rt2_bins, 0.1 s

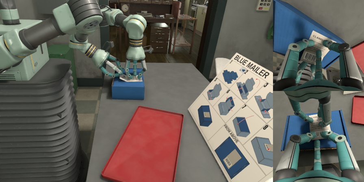R 479 -11 938, 79 -4 -62, -40 -79 -46, 18, tips 0 -17 147, 15 9 147, -17 5 145. L 557 -13 925, 1 0 -100, 84 -54 1, 28, tips 0 22 146, 19 -11 147, -20 -10 147. Base. Camera 478 -898 1308, 9 88 -47, 100 -8 4

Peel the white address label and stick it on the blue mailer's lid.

0 122 129 130 128 132 127 213 128 128 128 128 128 128 128 128 128 128 128 128 128 128 128 188 128 128 128 128 128 128 128 127 128 128 128 128
